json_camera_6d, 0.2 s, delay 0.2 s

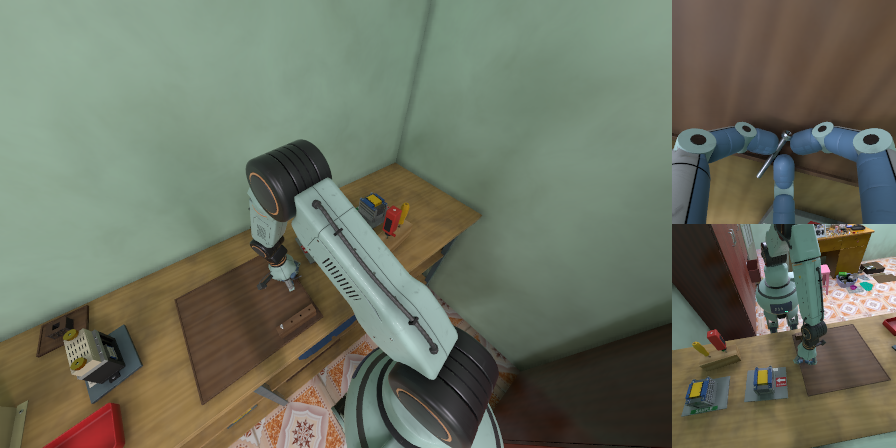R -172 212 842, 11 64 76, -41 -67 62, 13, tips 0 -14 133, 13 7 132, -13 7 133. Base. Camera 768, 0 -68 -73
{"arm": {"position": [-0.172, 0.212, 0.842], "rotation": [-0.908, 0.375, -0.188, -0.407, -0.673, 0.618], "gripper": 0.013, "thumb": [0.000, -0.014, 0.133], "index": [0.013, 0.007, 0.132], "middle": [-0.013, 0.007, 0.133]}, "base": [0.000, 0.000, 0.000]}

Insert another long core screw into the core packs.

{"arm": {"position": [-0.172, 0.212, 0.842], "rotation": [-0.907, 0.376, -0.188, -0.407, -0.672, 0.619], "gripper": 0.002, "thumb": [0.000, -0.012, 0.132], "index": [0.007, 0.004, 0.132], "middle": [-0.008, 0.004, 0.133]}, "base": [0.000, 0.000, 0.000]}
